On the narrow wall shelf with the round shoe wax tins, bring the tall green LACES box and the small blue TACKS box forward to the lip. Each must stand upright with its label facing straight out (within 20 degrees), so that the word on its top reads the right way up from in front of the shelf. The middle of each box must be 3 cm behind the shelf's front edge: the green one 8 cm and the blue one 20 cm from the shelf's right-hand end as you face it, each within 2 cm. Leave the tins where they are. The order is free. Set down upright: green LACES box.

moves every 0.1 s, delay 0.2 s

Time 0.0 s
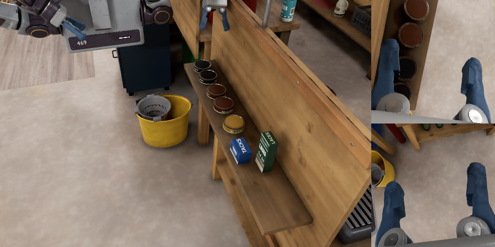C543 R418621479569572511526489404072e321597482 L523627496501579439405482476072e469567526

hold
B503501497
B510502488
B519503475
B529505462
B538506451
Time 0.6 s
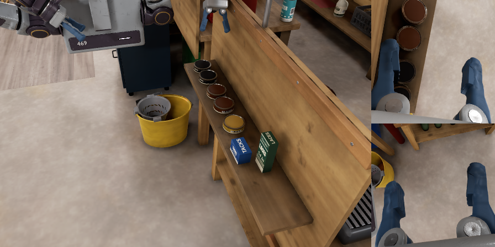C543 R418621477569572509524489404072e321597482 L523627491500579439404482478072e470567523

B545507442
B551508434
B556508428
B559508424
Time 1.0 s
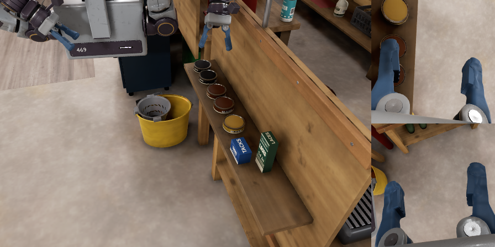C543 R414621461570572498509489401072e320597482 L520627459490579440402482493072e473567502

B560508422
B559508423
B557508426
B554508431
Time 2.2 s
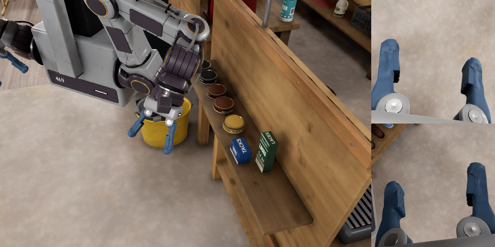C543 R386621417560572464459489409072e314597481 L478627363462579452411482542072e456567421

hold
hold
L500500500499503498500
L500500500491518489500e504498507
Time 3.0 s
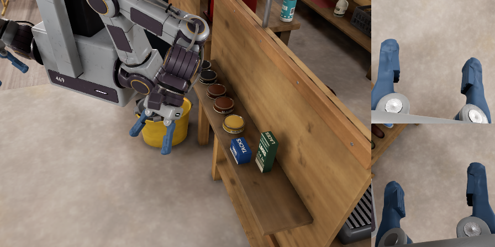C543 R387621417560572465459489409072e314597481 L478627364462579452423501564072e456567422

L500500500473556466500
L500500500473556466500
L502500501474554467500
L513500508481540472500
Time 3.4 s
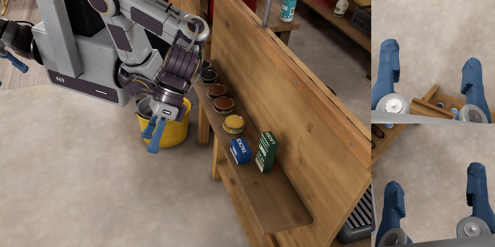C543 R387621417560572465459489409072e314597481 L478627363462579452484546588072e457567423

L527501516489524477493
L542504524494512480500
L551507529496508479486
L557512532496507478500e506500492
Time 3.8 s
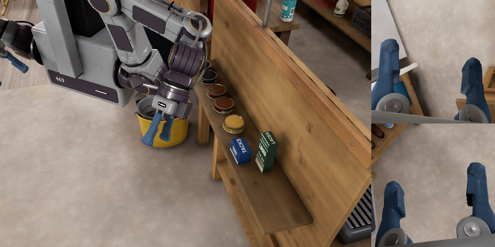C543 R386621417560572465459489409072e314597481 L483627367466580451538559571072e457566423

L558515533497506478491e508502483
L558518533498506477500e512502479
L557521533499506477500
L556523533500507477500e523503477
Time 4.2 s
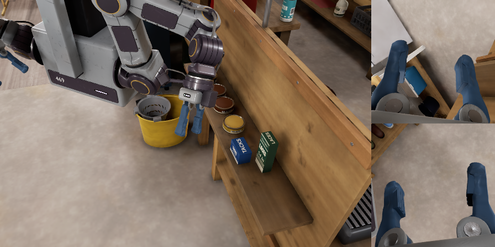C543 R386621417560572465459489409072e314597481 L502631377482584449557551564053e459566421

L555525532501507477500e529506473
L554526531502507476500e532507475
L552526530503507476500
L550526529504507476500
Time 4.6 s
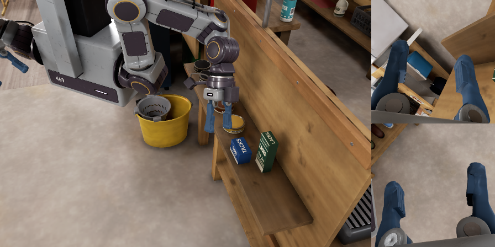C543 R386621417560572465459489409072e314597481 L521638387499586448574535558053e467567414

L547526528504506476500
L544524526505506477500
L541522524505506477500
L538519521506506477500e531512490
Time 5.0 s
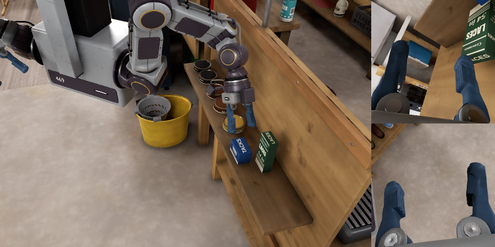C543 R386621417560572465459489409072e314597481 L537647397518585450585512551053e479569410

L533516519506506478500e528515485
L523511513505504484500
hold
hold
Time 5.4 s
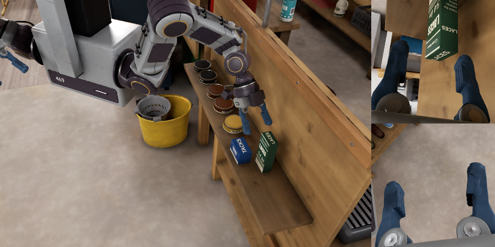C543 R386621417560572465459489409072e314597481 L549653403535581453589487544053e490572408

hold
hold
L505508492498498505500e511506496
L510517485497498509500e522515490
L513526480496497513500e530520490
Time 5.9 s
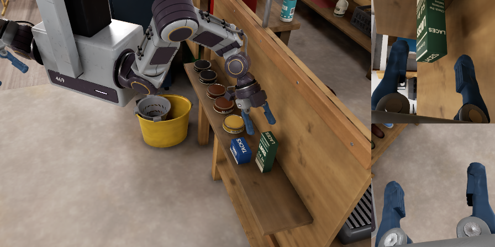C543 R387621417560572465459489409072e314597481 L551654405539580454588482543053e493574406

L513529479496498513493e531523491
L510526482497498510500e525520493
L508521486e518518491
L505512491499499502500e510512492
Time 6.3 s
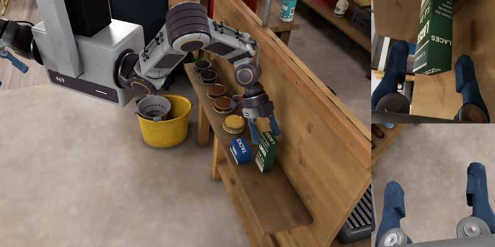C543 R386621417560572465459489409072e314597481 L555661399530583452589494546053e501580403

hold
L501502499
L500501500499500500473
hold
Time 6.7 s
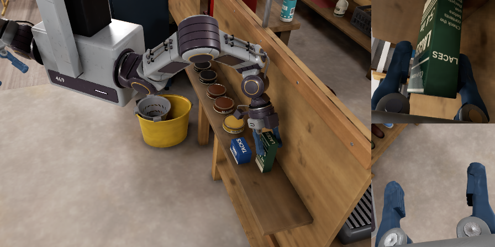C543 R387621417560572464459489409072e314596481 L557666395526583452588499547046e506584401

hold
hold
hold
hold
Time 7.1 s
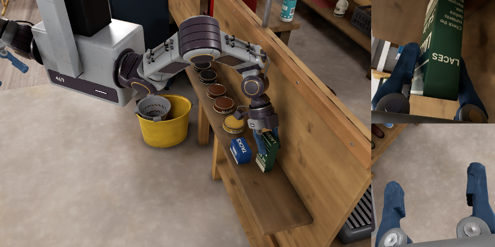C543 R387621417560572465459489409072e314596481 L557667395526583451588500547029e506584401

L500499500
L500497500
L500495499
L499492493
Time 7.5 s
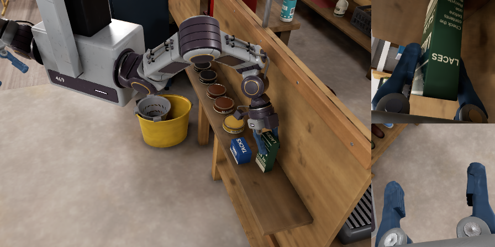C543 R387621417560572465459489409072e314596481 L557667395526583451588500547027e506584401

L499491487
L499493487
hold
hold
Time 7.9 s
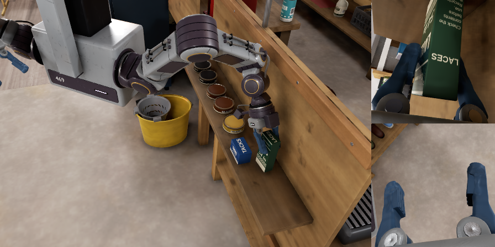C543 R387621417560572465459489409072e314596481 L557664394526583451588500547027e504583400

hold
hold
L500500499500492500500
L501500497500484500500
L500499494500478500500
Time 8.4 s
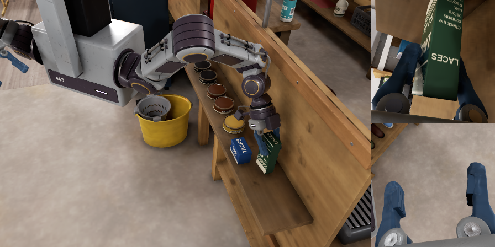C543 R387621417560572465459489409072e314596481 L557663392526583451588500547027e503583399

L500498491500476500500
L499498488501476500500
L498497485500476500500
L497497482500475500500
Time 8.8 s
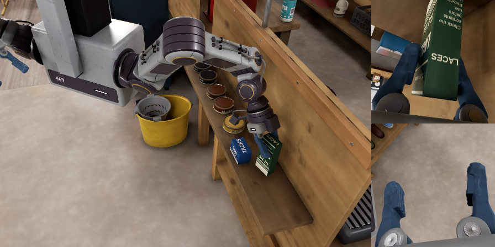C543 R387621417560572465459489409072e314596481 L557663390536583457576500565027e496583395

L497497480500475500500
L497498478500475500500
L496499478500476500500
L496499477500476500500
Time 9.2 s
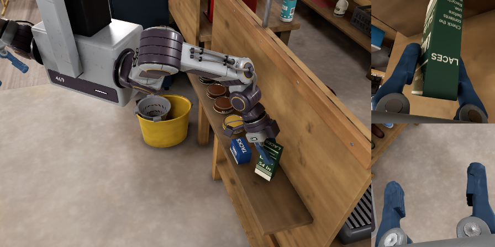C543 R387621417560572465459489409072e314596481 L556662384546583469555500584027e484585387

L496499477500476500500e471518485
L496500477500475500500e475518487
L495500477500475500500e480515490
L496500478500475499500
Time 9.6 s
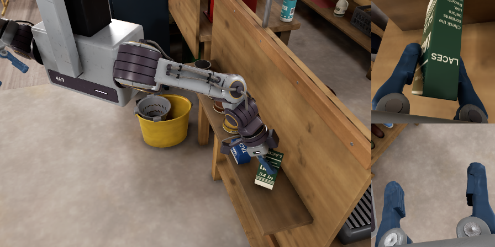C543 R387621417560572465459489409072e314596481 L555662377553583484529500596027e473589382

L496499480500476499500
L497500482500476500500
L497500485500476500500
L497500488500475500500
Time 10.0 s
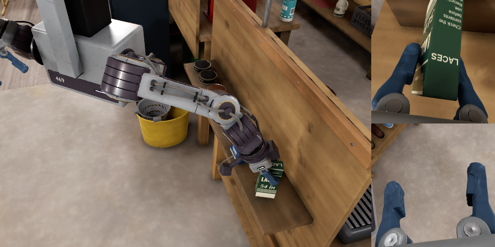C543 R387621417560572465459489409072e314597481 L554662369555583500501500600027e468594379

L497500491500475500500
L498500494500476500500
L499500497500476500500
L499500500500476500500
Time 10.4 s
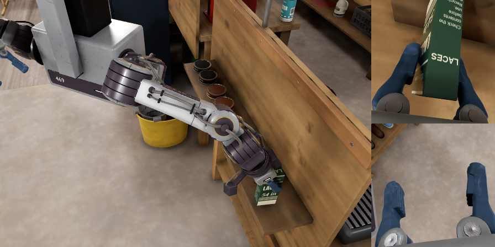C543 R386621417560572465459489409072e314597481 L553662365553583516472500596027e469596378

L499500501499476500500
L499500502500476500500
L499500502500476500500
L499500502500475500500
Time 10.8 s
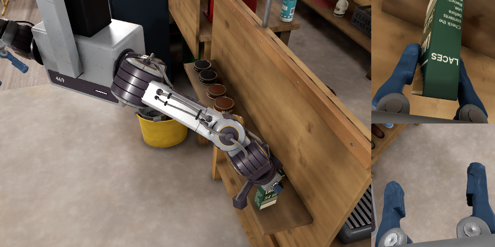C543 R386621417560572464459489409072e314597481 L552662364547583530446500584027e474596378

L498500501500475500500
L498500501500476500500
L498500501500476500500
L499500501500476500500
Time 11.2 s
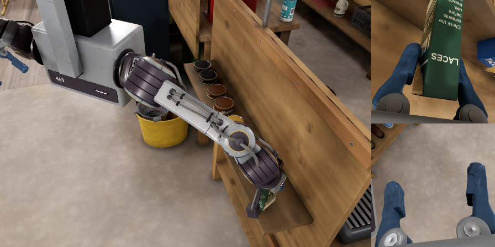C543 R386621417560572464459489409072e314597481 L552662365536583542424500565027e481596378

L499500501500476500500
L499501501500475500500
L498502501500476500500
L498503501500476500500
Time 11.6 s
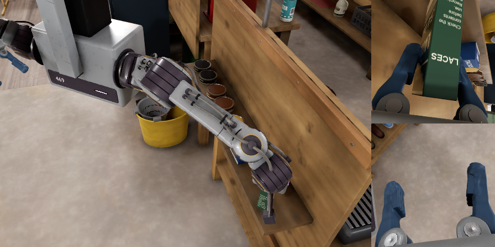C543 R386621417560572464459489409072e314597481 L551662365523583550409500542027e489597380

L498503501500476500500
L498504500500475500500
L498504500500475500500
L498504500500475500500
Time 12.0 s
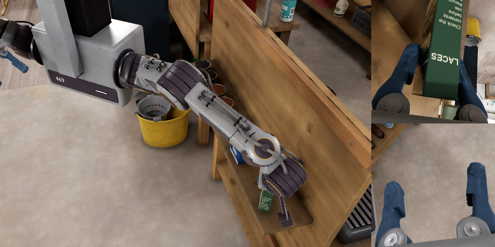C543 R386621417560572465459489409072e314597481 L551663366508583555401500514027e497600381

L498503500500476500500
L498503500500476500500
L498503500500477500500
L499505500500484500500
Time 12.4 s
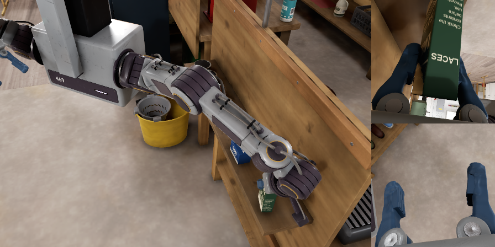C543 R386621417560572465459489409072e314597481 L550664365492583555401500485027e504605383

L499506500
L500507500
L500506500499499500500
hold
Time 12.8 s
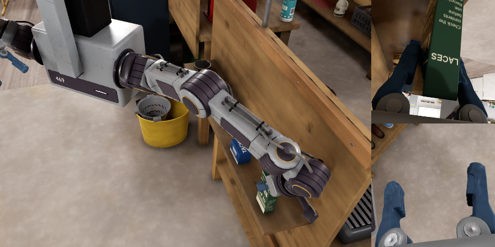C543 R387621417560572465459489409072e314597481 L549665365481583552406500465027e508608384

hold
hold
L500502500500500500525
hold
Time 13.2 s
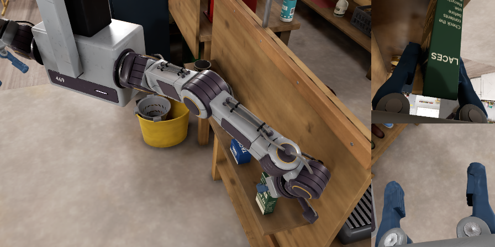C543 R387621417560572465459489409072e314597481 L549666365480583552407500464027e509608384

hold
hold
hold
hold
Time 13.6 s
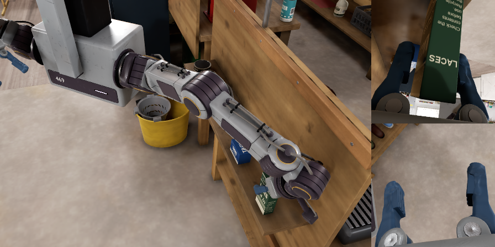C543 R387621417560572465459489409072e314597481 L549667365480583552407500464046e509609384

L500497501
L499486505
L497474509499500500500e494474508
L495472515493500498500
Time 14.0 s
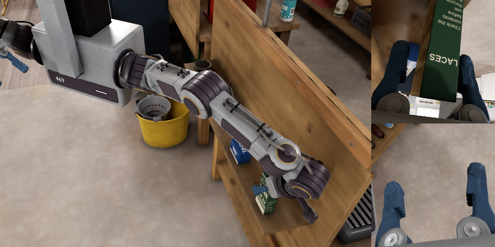C543 R387621417560572465459489409072e314597481 L549667366480583552407500464052e509609384

L494477520487501497500
L493486526481501495500
L492492530479502494500
L491497534478502493500
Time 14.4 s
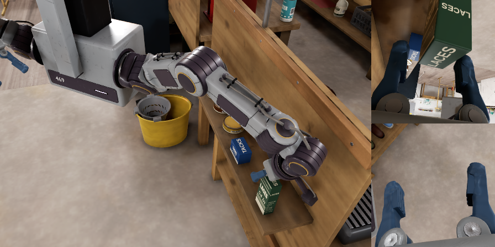C543 R387621417560572465459489409072e314597481 L548658371483588544406499465052e506596389

L491501538478502493504e482457548
L490505541477502493500e475465539
L488508542477502494506e471473528
L486510541476501494500e473479522
